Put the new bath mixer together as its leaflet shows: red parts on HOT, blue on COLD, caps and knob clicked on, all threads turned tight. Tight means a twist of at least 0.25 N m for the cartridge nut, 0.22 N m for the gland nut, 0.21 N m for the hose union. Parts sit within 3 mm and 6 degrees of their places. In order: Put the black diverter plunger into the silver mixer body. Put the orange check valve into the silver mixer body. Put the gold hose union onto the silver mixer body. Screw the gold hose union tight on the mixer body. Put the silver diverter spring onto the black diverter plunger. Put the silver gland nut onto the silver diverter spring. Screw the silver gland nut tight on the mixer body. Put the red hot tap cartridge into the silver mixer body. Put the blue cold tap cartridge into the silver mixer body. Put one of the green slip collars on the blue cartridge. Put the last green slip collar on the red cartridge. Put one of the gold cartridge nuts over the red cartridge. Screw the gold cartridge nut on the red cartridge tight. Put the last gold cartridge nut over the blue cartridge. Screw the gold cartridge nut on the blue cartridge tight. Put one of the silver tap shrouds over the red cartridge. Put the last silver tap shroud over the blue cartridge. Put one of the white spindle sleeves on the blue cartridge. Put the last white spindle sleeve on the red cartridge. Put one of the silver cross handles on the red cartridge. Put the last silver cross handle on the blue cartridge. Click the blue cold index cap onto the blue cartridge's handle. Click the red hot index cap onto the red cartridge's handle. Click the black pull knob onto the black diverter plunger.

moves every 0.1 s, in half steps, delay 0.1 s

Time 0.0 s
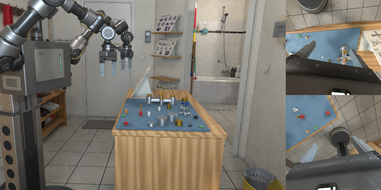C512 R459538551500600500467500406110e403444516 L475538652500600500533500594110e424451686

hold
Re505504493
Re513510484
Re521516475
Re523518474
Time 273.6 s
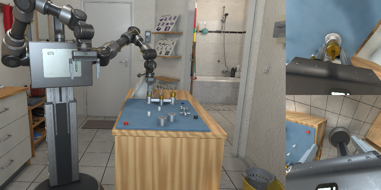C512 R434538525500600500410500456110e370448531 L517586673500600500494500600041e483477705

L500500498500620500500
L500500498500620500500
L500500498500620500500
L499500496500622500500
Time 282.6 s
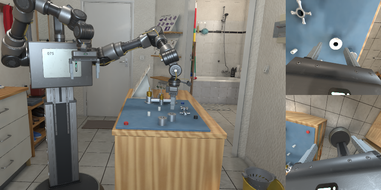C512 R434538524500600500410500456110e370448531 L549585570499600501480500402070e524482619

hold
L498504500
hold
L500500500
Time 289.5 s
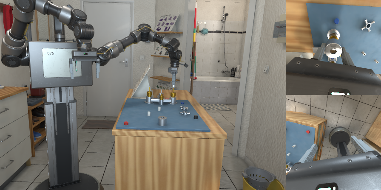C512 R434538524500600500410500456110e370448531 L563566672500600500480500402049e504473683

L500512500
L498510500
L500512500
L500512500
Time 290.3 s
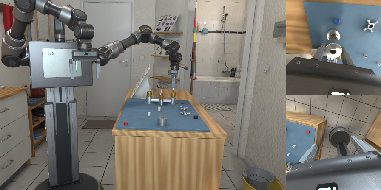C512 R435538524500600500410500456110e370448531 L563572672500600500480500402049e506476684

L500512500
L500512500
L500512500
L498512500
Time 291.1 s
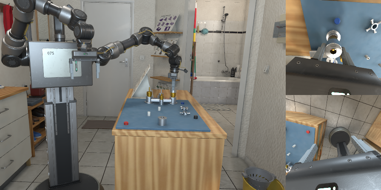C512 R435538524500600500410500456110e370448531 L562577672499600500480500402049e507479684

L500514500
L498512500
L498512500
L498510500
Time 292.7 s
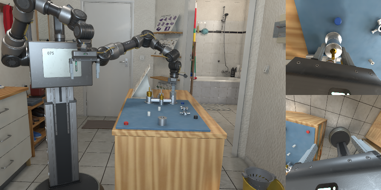C512 R434538524500600500410500456110e370448531 L563586672500600500480500402049e509484684

hold
L500500500
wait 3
L500500500500500500510
hold
hold
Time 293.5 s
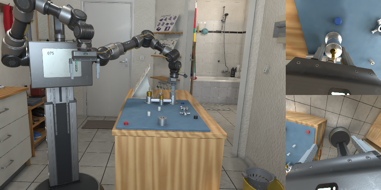C512 R434538524500600500410500456110e370448531 L563586672499600500480500402051e509484684

hold
L500498500
L498486500
L498472500500500500511
L499448496
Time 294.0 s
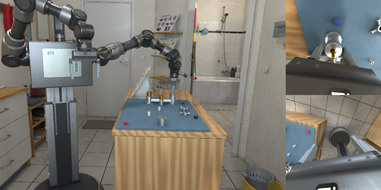C512 R435538524500600500410500456110e370448531 L563584672499600500480500402066e509484684

L496434487
L490434456
L480448425
L475472398
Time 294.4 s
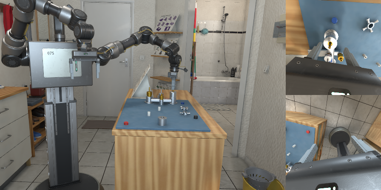C512 R434538525500600500410500456110e370448531 L561573667500600500480500402070e507477684

L473490385
L471506381
L471510381
L471512383
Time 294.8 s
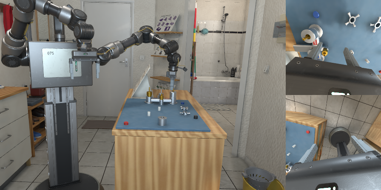C512 R435538524500600500410500456110e370448531 L556571646500600500480500402070e509476679

L471512383
L471514383
L471514381e539516434
L473514383e534502422
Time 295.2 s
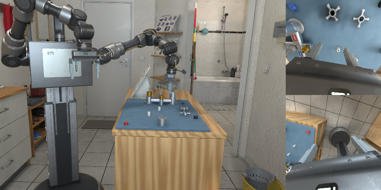C512 R434538524500600500410500456110e370448531 L551574624500600500480500402070e516482672

L473512384e530492411
L471510381
L471510381
L471512381
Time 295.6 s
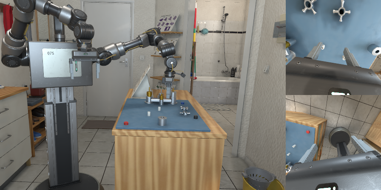C512 R435538524500600500410500456110e370448531 L546576605499600501480501402070e522481655

L473512382
L473512380
L471510379
L469512379
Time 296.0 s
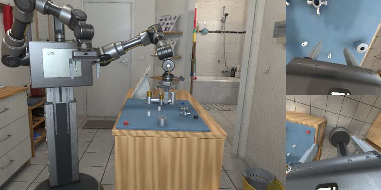C512 R435538524500600500410500456110e370448531 L540579580499600501480501402070e523478634

L471512381e490506392
L474512390e489512402
L478512404
L483520427
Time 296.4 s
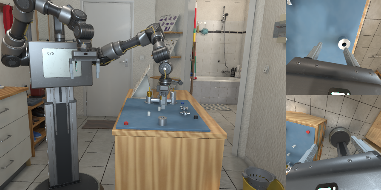C512 R434538524500600500410500456110e370448531 L534582559499600501480500402070e522478613

L488526450
L493526473
L497518490
L501510496
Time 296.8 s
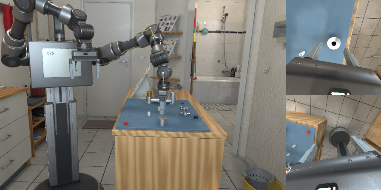C512 R434538524500600500410500456110e370448531 L532586550499600500480500402070e520481602

hold
L500500500
hold
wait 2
L500510502
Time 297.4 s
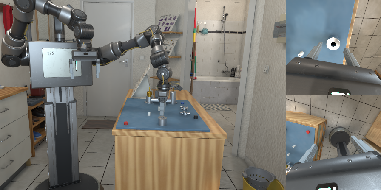C512 R434538524500600500410500456110e370448531 L532587550499600500479500402070e520482601

L498522502
L498538500
L498544500
L500542500
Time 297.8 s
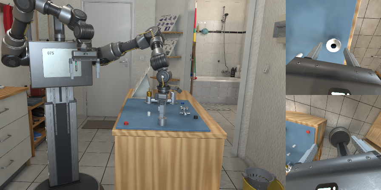C512 R434538524500600500410500456110e370448531 L532592550499600500480500402070e520484600

L500532500
L500522500
L498512500
L500506500
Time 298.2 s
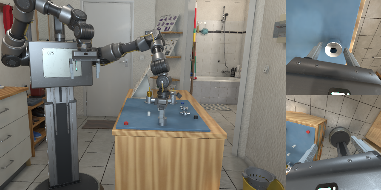C512 R435538524500600500410500456110e370448531 L532598550499600500479500402070e521488598

hold
L500500500
L498500500500500500460
L498498500500500500460
L500498500500500500460
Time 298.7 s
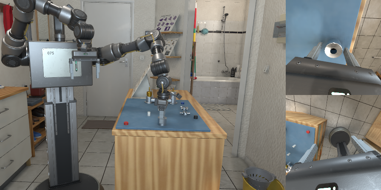C512 R435538524500600500410500456110e370448531 L532598550499600500480500402070e521489598

L500498500500500500460
L500500500500500500490
L500500500500500500490
L500500500500500500490
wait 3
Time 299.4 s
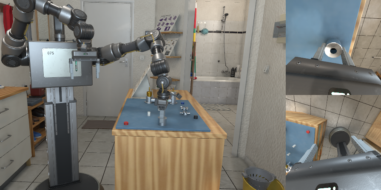C512 R434538524500600500410500456110e370448531 L532598550499600500480500402049e521489598

hold
L499484504
L499468508
L496454528
L491450551
L489452585
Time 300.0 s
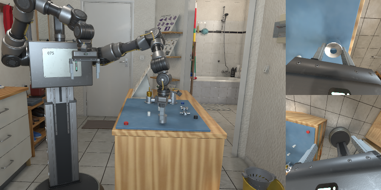C512 R435538524500600500410500456110e370448531 L532594552499600500479500402049e521486601

L486458607e517476615
L486466623
L483468627
L483468627
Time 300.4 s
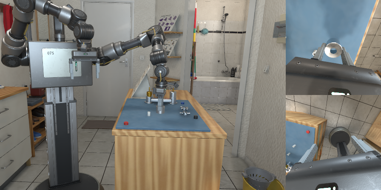C512 R434538524500600500410500456110e370448531 L530585570500600499480499402049e524481622

L484468623
L485470611
L487474601
L488476593e481524602
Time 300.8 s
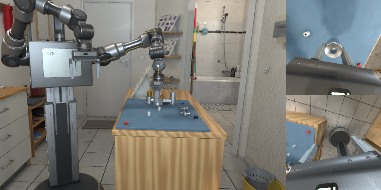C512 R434538524500600500410500456110e370448531 L527579593499600499479499402049e524483648

L488478591e470500591
L488476591e459480583
L487472597e447464584
L486470609e430448590
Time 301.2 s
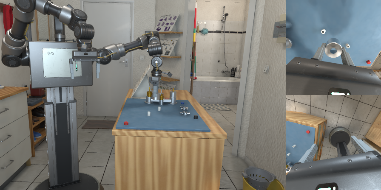C512 R435538524500600500410500456110e370448531 L526576608499600499479499402049e519485667

L484466623
L483466627
L483466627
L483466627
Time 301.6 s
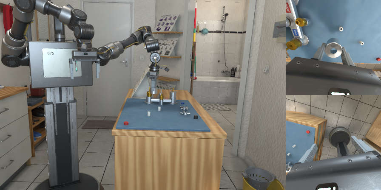C512 R435538524500600500410500456110e370448531 L523570631499600500479499402049e504474684

L484466625
L484466623
L485470617
L486476605
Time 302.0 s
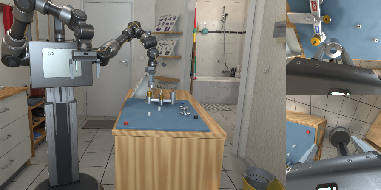C512 R435538524500600500410500456110e370448531 L520564655499600499479499402049e484467698

L489492581
L493510554
L497522526
L501520510
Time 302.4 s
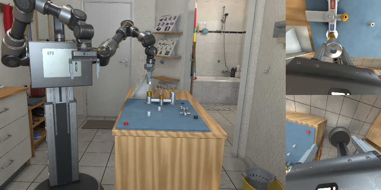C512 R434538525500600500410500456110e370448531 L518562672499600499480499402049e472465704

L502512502
hold
hold
hold
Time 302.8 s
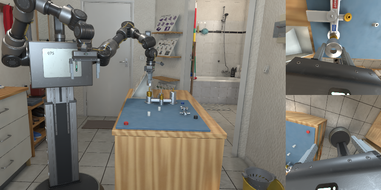C512 R435538524500600500410500456110e370448531 L518565673499600500480500402049e473467705

hold
hold
L498502498
L494504497
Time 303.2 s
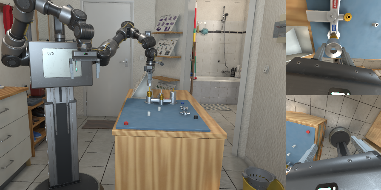C512 R435538524500600500410500456110e370448531 L518565673499600500480500402049e473467705

L492506497
L496508499
L498512500
L500514500
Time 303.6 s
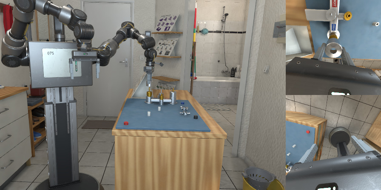C512 R434538524500600500410500456110e370448531 L517566673499600500480500402049e473467705

L500514500
L500512500
L498512500
L498512500
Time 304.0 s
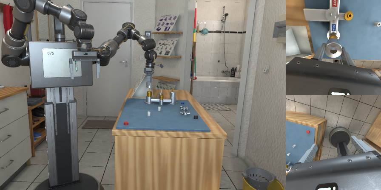C512 R435538524500600500410500456110e370448531 L517569673499600500480500402049e474469705

L498512500
L500512500
L500512500
L500512500
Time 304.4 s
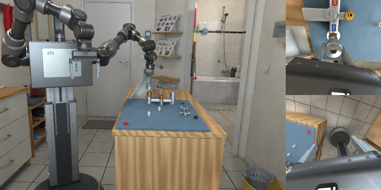C512 R435538524500600500410500456110e370448531 L517571673499600500480500402049e475470706

L498512500
L498512498
L500512500
L500512500
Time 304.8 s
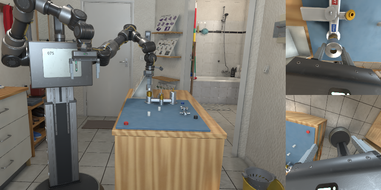C512 R434538524500600500410500456110e370448531 L517574672499600500480500402049e476472706

L500512500
L498512500
L498512500
L498512500
